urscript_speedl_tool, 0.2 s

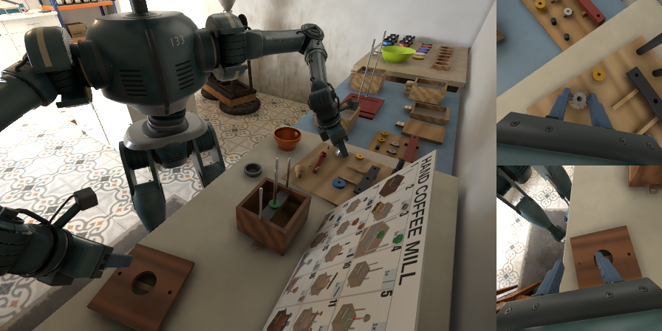R -266 420 265, 16 87 48, 95 0 -32, 59. L 309 482 694, 49 87 4, 7 1 -100, 36. Base. Camera 512, -1 62 79, 100 2 0

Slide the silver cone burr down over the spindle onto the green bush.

speedl(in_tool([0.000, 0.000, 0.000, 0.00, 0.00, 0.00]), a=5) # right
rq_move(118) # right
speedl(in_tool([0.037, 0.032, -0.149, -0.06, 0.03, 0.06]), a=5) # left
rq_move(252) # left
set_base([0.000, 0.000, 0.00])
